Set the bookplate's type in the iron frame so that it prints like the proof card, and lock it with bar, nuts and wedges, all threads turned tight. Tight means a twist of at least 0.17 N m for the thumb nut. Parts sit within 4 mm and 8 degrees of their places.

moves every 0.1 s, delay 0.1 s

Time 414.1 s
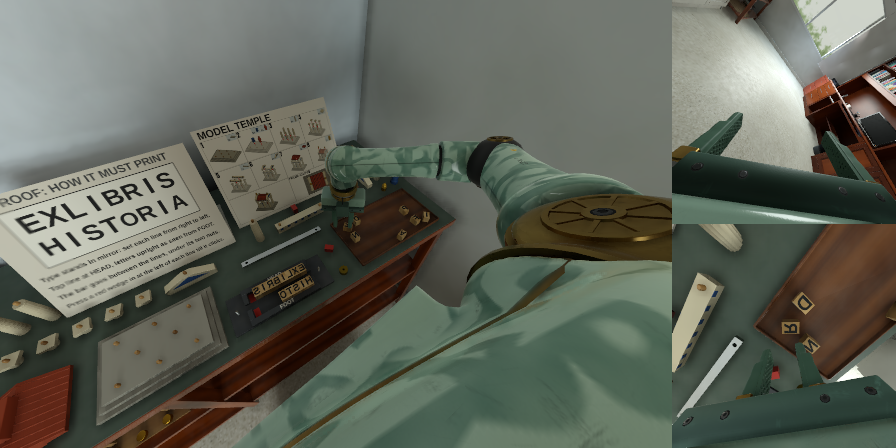C551 R505636358500600500599500486032e573568339 L442694152529524407434435462110e460619184 E462551

R508509511500511500500
R503507503501504500500
R501503501
hold
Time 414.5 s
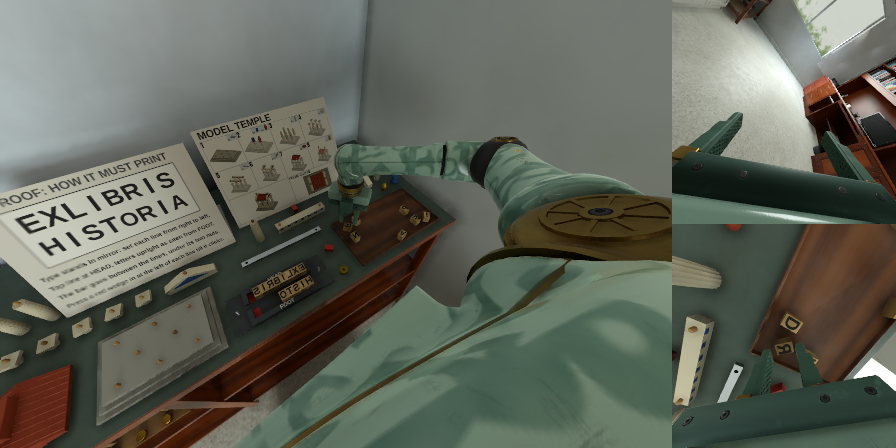C551 R509638363500600500596500471032e575568338 L442694152529524407434435462110e460619184 E462551

hold
R499504499500500500500
R499509498500501500500
R500512499
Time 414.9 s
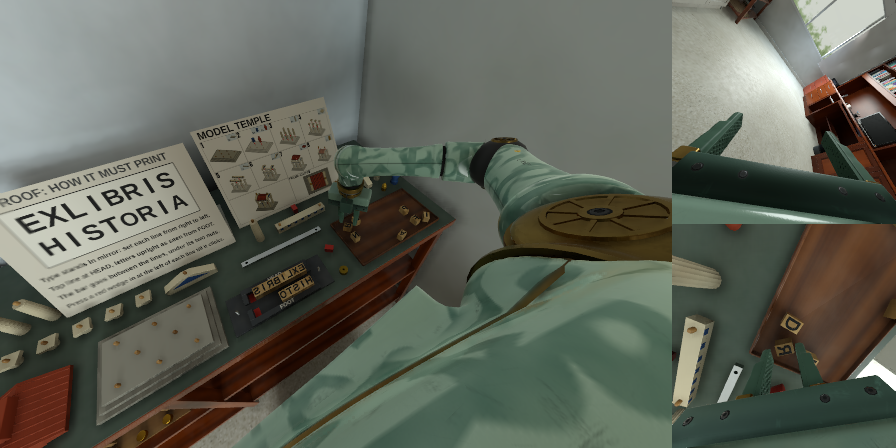C551 R509640363500600500596500471032e575568338 L442694152529524407434435462110e460619184 E462551

R500512500
R500510499
R500507499
R500504500
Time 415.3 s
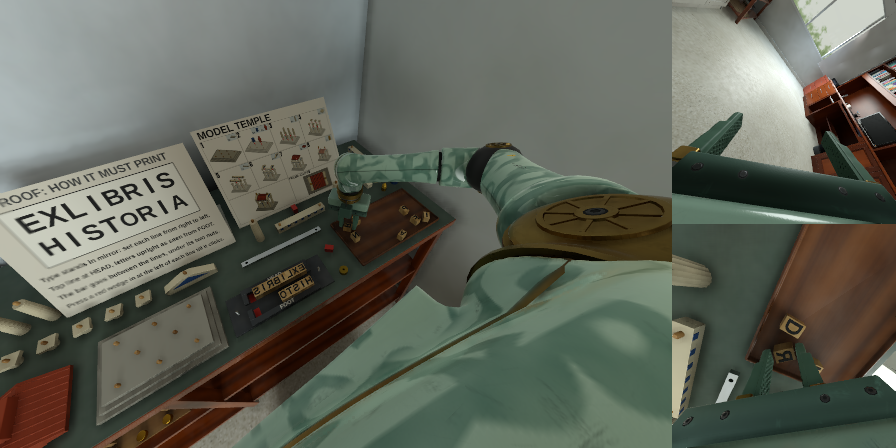C551 R509644363500600500596500471032e574570338 L442694152529524407434435462110e460619184 E462551

hold
hold
R501499500500500500484
hold
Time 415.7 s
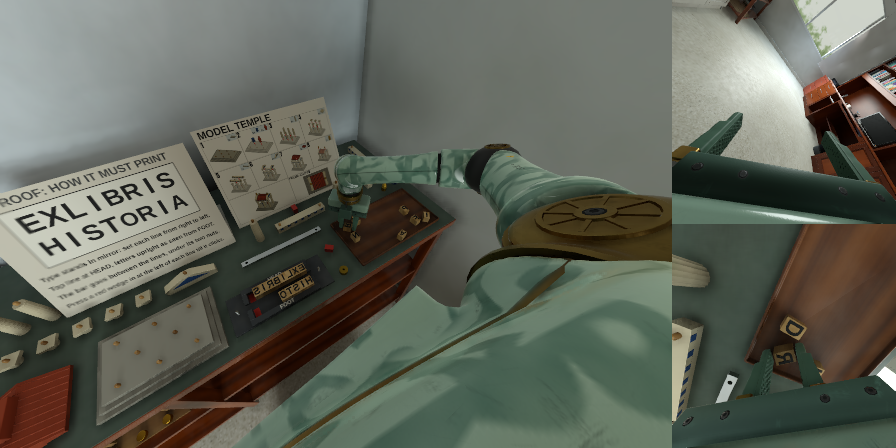C551 R509645363500600500596500471032e573571337 L442694152529524407434435462110e460619184 E462551

hold
hold
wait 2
R500491499
R499482498500498500500
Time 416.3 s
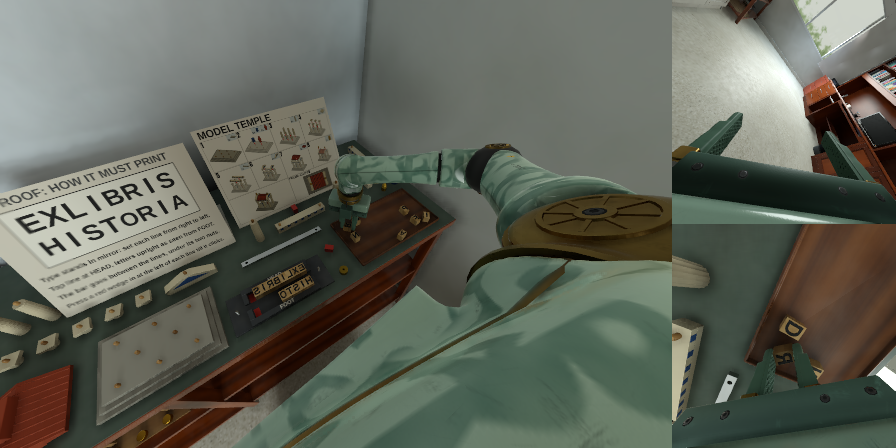C551 R509645363500600500596500471025e573571337 L442694152529524407434435462110e460619184 E462551

R493473492500489500500
R486470484500478500500
R476477472499467500500
R469488462499459500500
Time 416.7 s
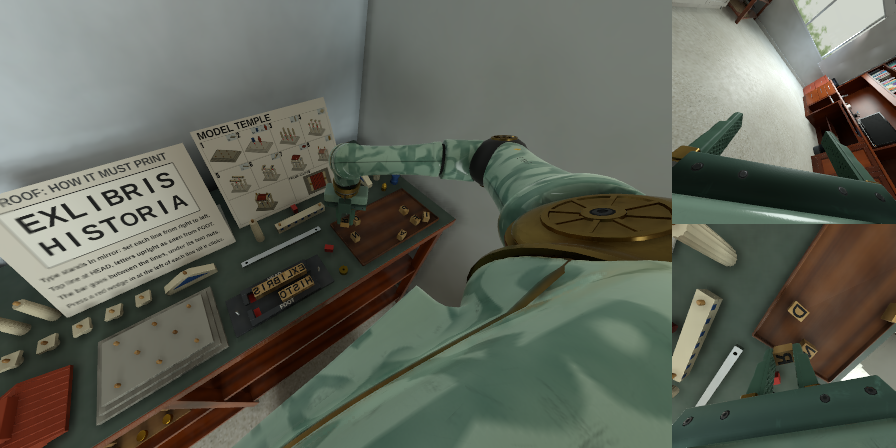C551 R505634358500600501600500491025e574567339 L442694152529524407434435462110e460619184 E462551

R467496459499455500500
R469499461500454500500
R470500462499454500500
R471500464499454501500
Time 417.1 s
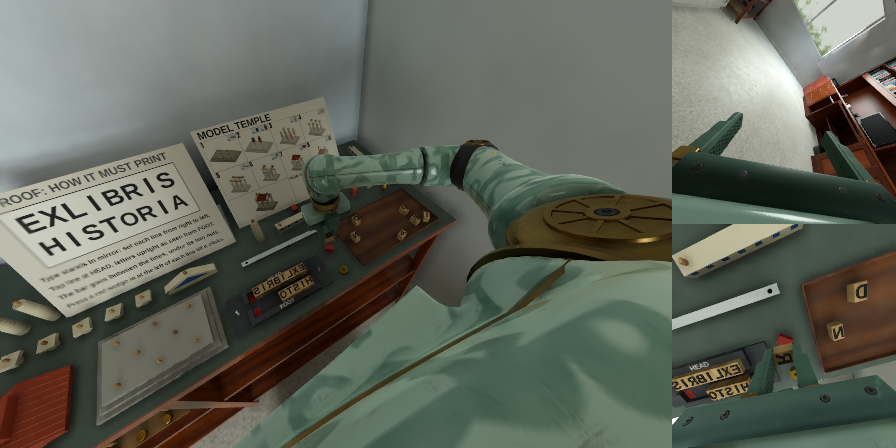C551 R492632342500600500584500554025e565570340 L442694152529524407434435462110e460619184 E462551

R471500465499454501500
R472499465500455501500
R471499464500455501500
R470499462500454500500e463513494
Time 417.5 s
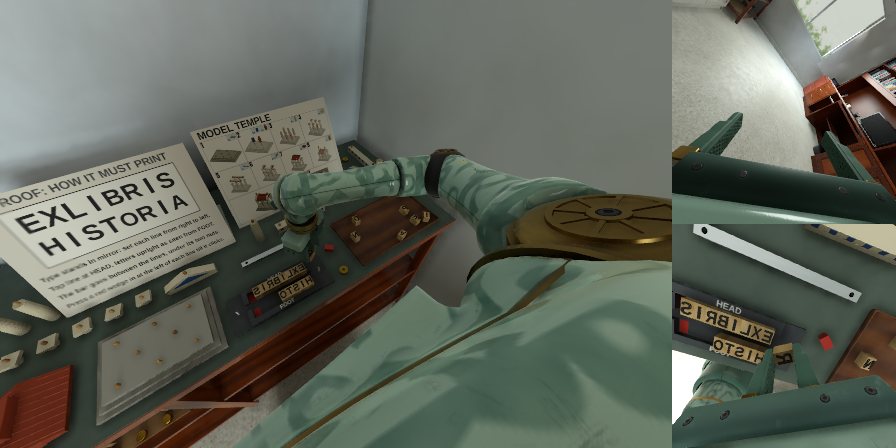C551 R480632327500600500534500594025e553575340 L442694152529524407434435462110e460619184 E462551

R469500461500454500500e460514491
R468500460500457500500e459512489
R470501462499462501500
R474504467499470501500
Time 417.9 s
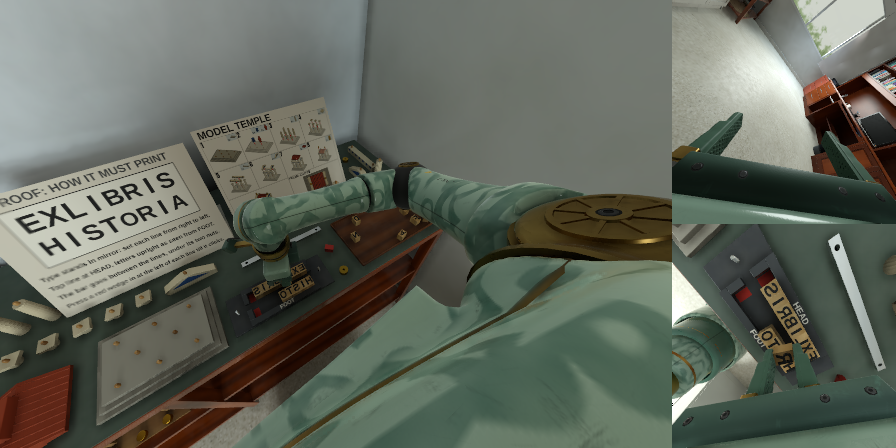C551 R467633311500600500470500595025e536580337 L442694152529524407434435462110e460619184 E462551

R484510479500481501500
R493513491500490500500
R499510498
hold
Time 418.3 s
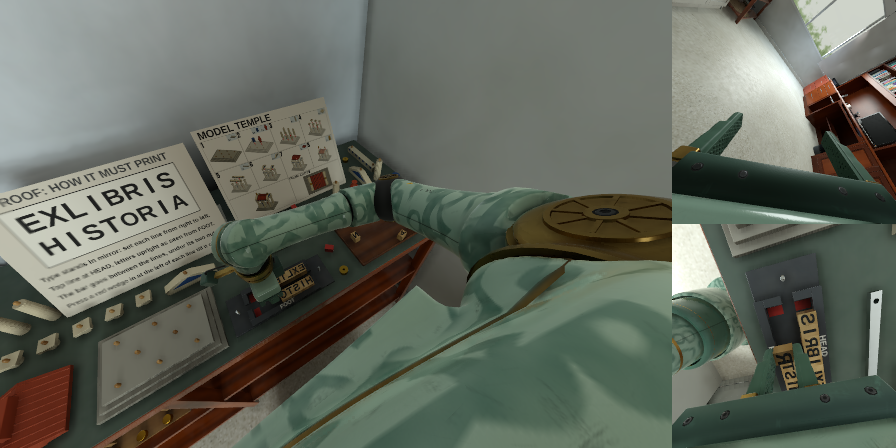C551 R461637303500600500447501585025e527584332 L442694152529524407434435462110e460619184 E462551

hold
hold
R501505500
R501511500
R501514500
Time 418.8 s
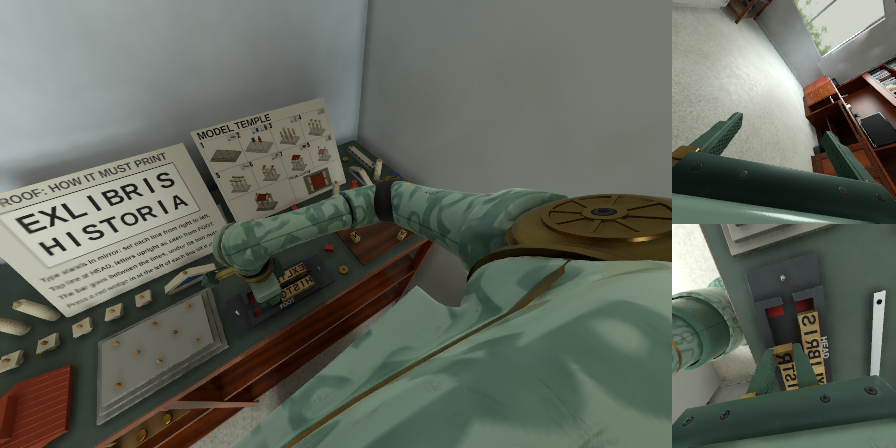C551 R461638303500600499448501585025e527585331 L442694152529524407434435462110e460619184 E462551

R501513500
R502510500
R503507499
hold
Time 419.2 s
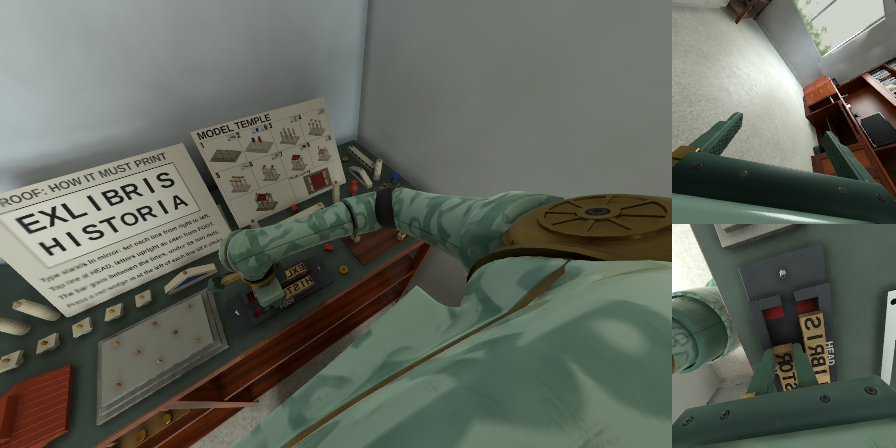C551 R461643303500600499448501585025e529588330 L442694152529524407434435462110e460619184 E462551

R502501499
hold
R502500499500499500500
hold
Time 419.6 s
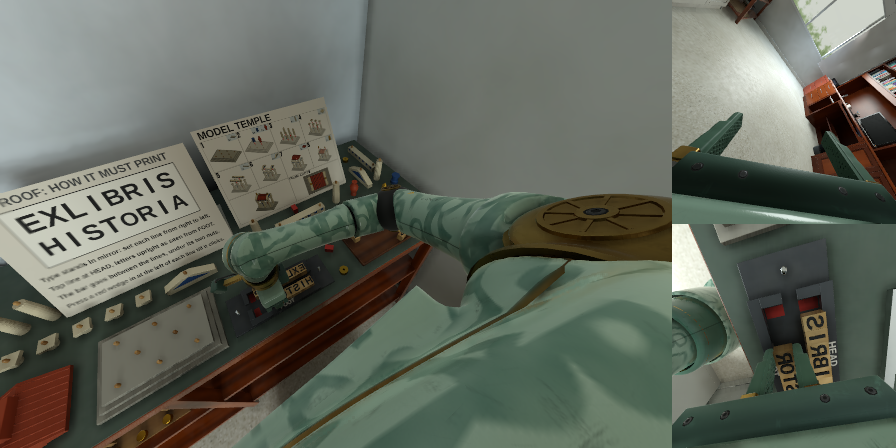C551 R462644303500600500448500585025e529589329 L442694152529524407434435462110e460619184 E462551

hold
R502500499500500499510
R502500499500500499507
R500499500
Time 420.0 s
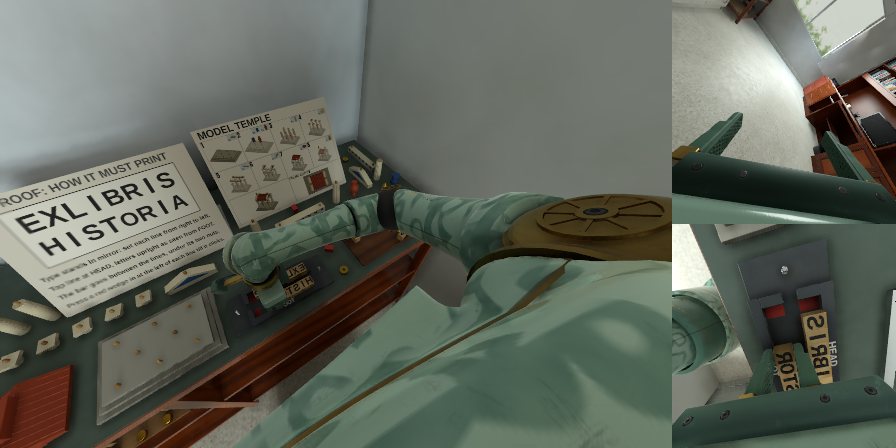C551 R462645303500600500447500585035e530589329 L442694152529524407434435462110e460619184 E462551

hold
hold
hold
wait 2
R500492500
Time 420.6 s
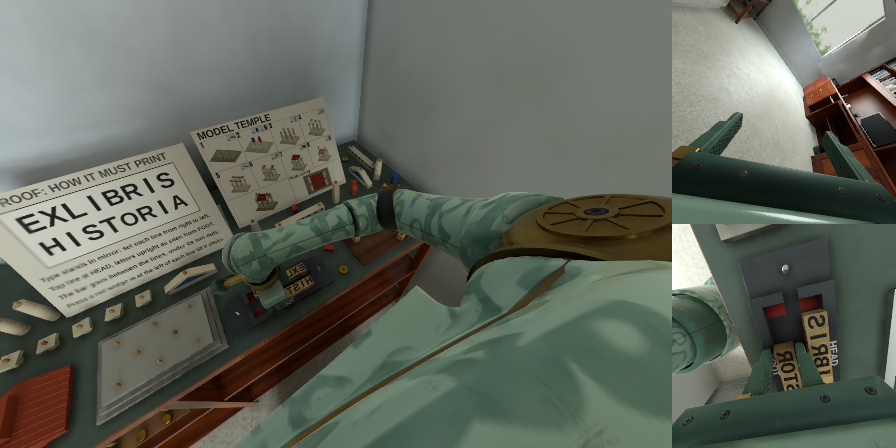C551 R462644303500600500447500585032e529589330 L442694152529524407434435462110e460619184 E462551

R502483501
R511478508500502500500e511489510
R523478517500504500500e524488514
R537486527500507500500
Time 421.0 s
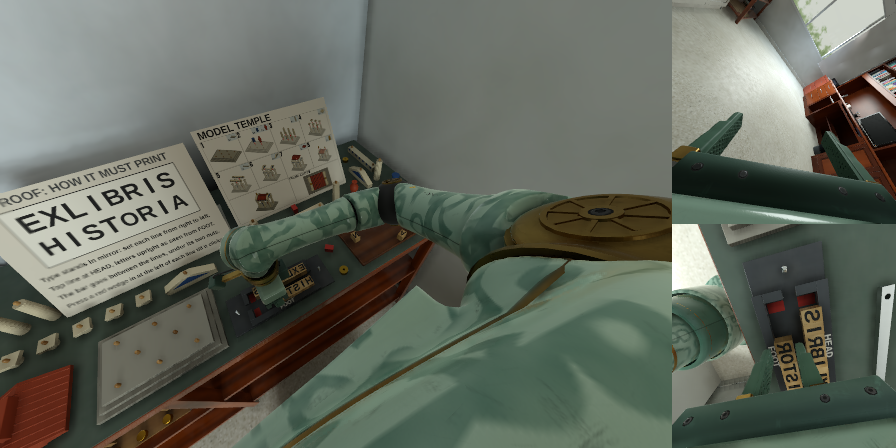C551 R464639305500600500448500585032e531586332 L442694152529524407434435462110e460619184 E462551

R549495534500509500500
R555500538499510500500
R557501539499511499500
R558500539500513499500
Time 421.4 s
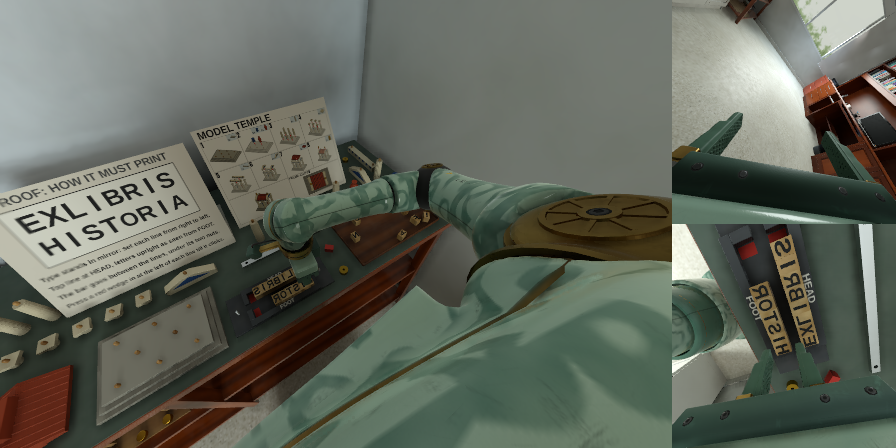C551 R482635317499600500458500591032e552580337 L442694152529524407434435462110e460619184 E462551

R558500538500513499500
R557500537500513499500
R558500537500514499500
R558500537500514500500
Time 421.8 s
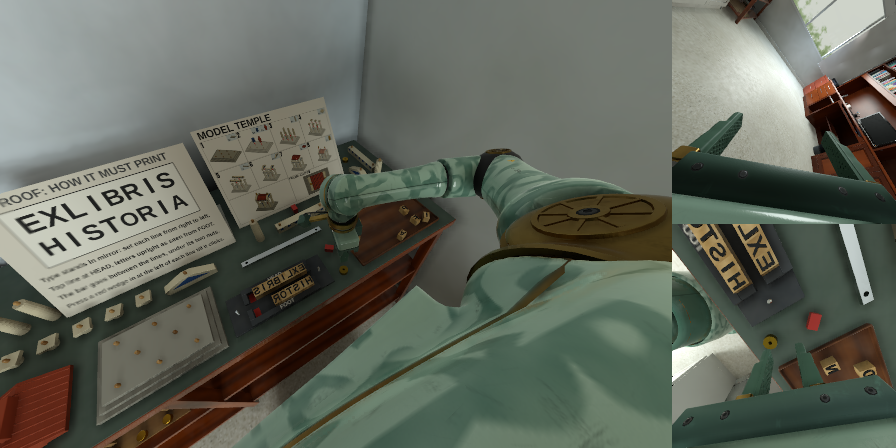C551 R506635334500600499476501597032e577571336 L442694152529524407434435462110e460619184 E462551

R558500536500514500500
R559500536500514500500
R559500535500513499500
R560500535501512499500
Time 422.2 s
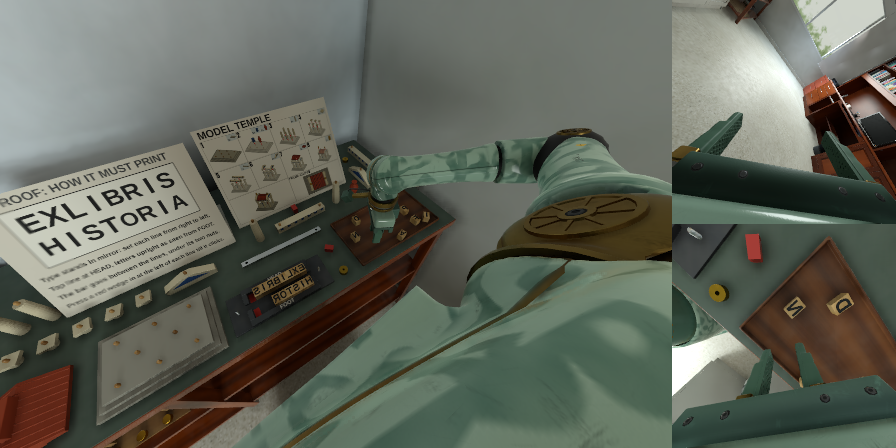C551 R530635349499600499496501600032e596558329 L442694152529524407434435462110e460619184 E462551

R560500534501512499500
R559500533500511500500
R556500531500510500500
R549500527500508500500
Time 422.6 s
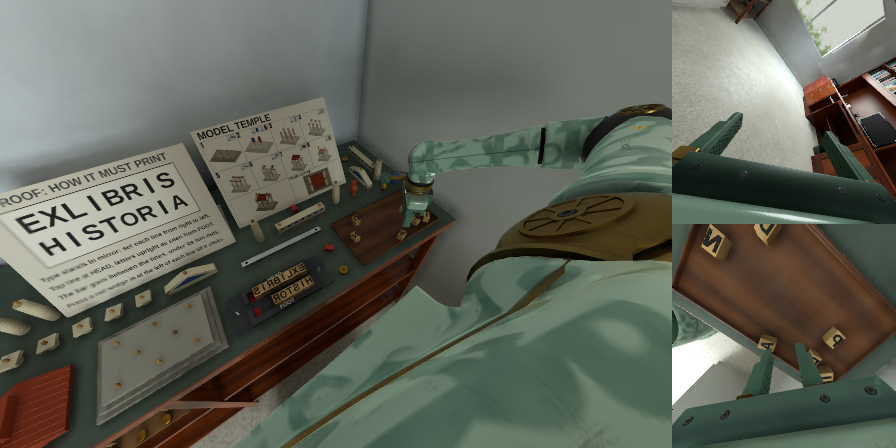C551 R555635364500600500513500599032e604547323 L442694152529524407434435462110e460619184 E462551

R540501521500506500500
R526505513500504499500
R513509506
R504508502
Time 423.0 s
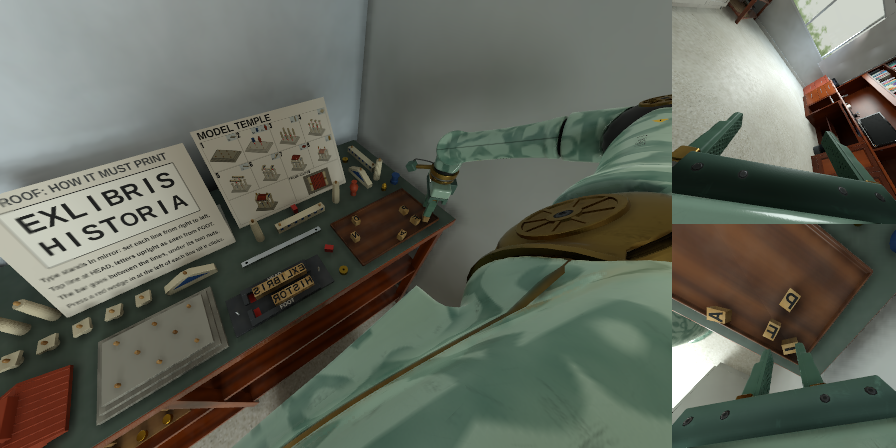C551 R572636373500600499522501598032e606544322 L442694152529524407434435462110e459619184 E462551

hold
hold
hold
R501503501
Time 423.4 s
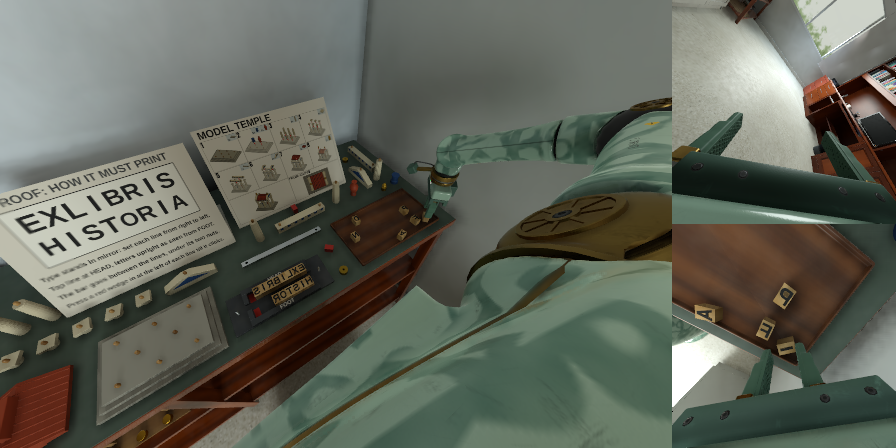C551 R573638373500600499522501597032e605545322 L442694152529524407434435462110e460619184 E462551

R502508502500499500500
R501512501500498500500
R500512500
R500510500
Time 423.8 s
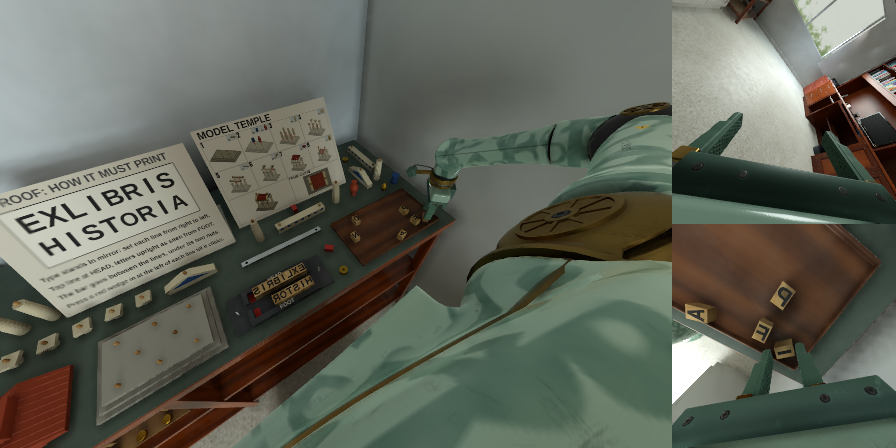C551 R573642374500600499521501598032e605547323 L442694152529524407434435462110e460619184 E462551

R500507500
R500504500
hold
hold
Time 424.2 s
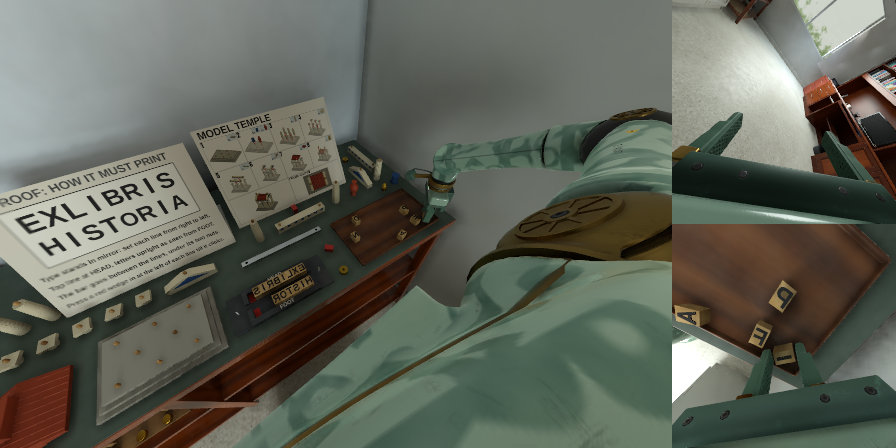C551 R573645374500600499521500598032e604549323 L442694152529524407434435462110e460619184 E462551

R500500499500500500484
hold
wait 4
R500492500
R499483499
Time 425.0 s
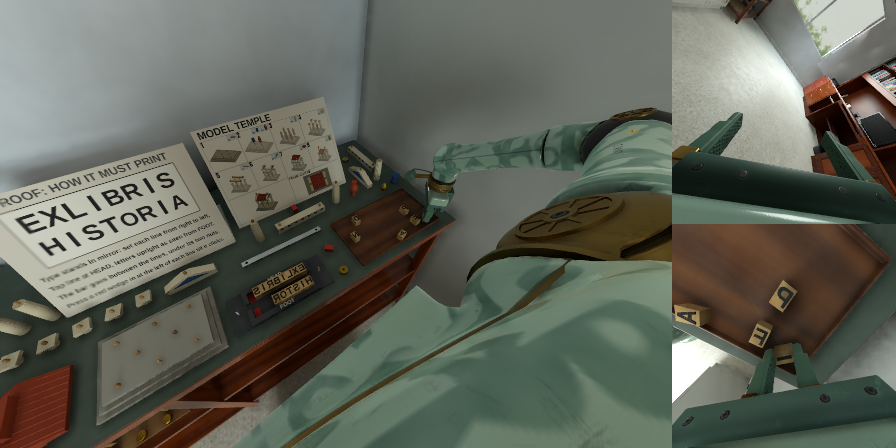C551 R573645374500600500521500598025e604549323 L442694152529524407434435462110e460619184 E462551

R492473496500499500500
R483470491500497501500
R466477482500494501500
R452488475500492500500
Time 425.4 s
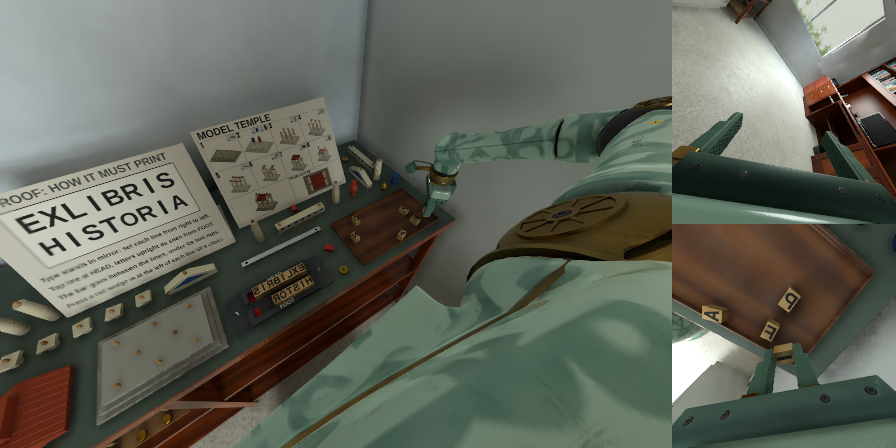C551 R570635372500600500519500598025e606544322 L442694152529524407434435462110e460619184 E462551

R444496469500491500500
R442499468500491500500
R441500467500490500500
R441500467500489500500
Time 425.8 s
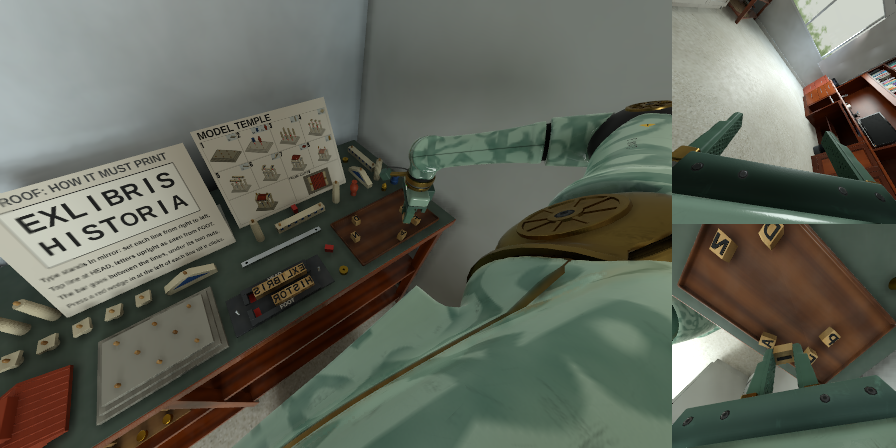C551 R549632360500600500507500600025e603548324 L442694152529524407434435462110e460619184 E462551

R442499466499488501500
R442499465499487501500e468531517
R443500465500488500500e462530518
R443500465500488500500
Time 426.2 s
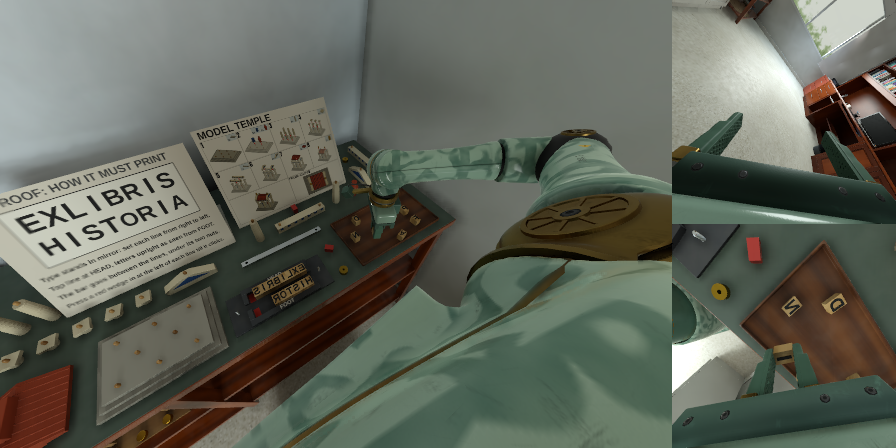C551 R524632346500600500490500599025e593561330 L442694152529524407434435462110e460619184 E462551

R444500464500488501500
R444499464500488501500
R444499463500488501500
R444499463500488500500
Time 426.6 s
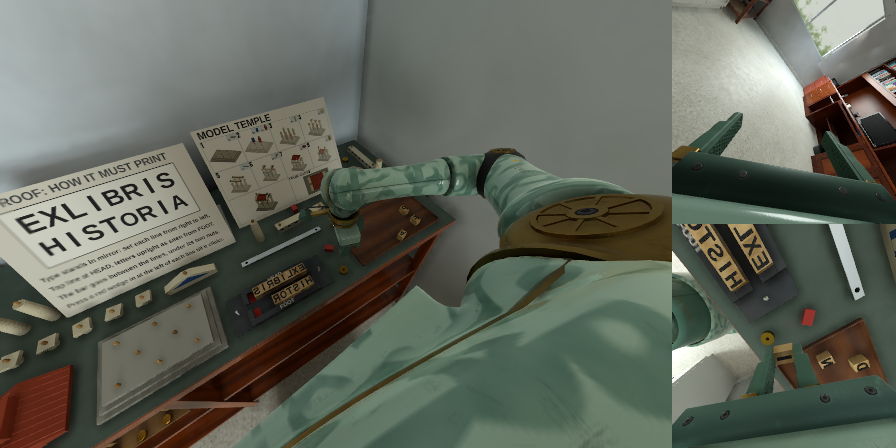C551 R501633331500600500473500596025e573573337 L442694152529524407434435462110e459619184 E462551

R444500463500489500500
R445499462500489500500
R446499462500490501500
R449499463500492501500e441510486
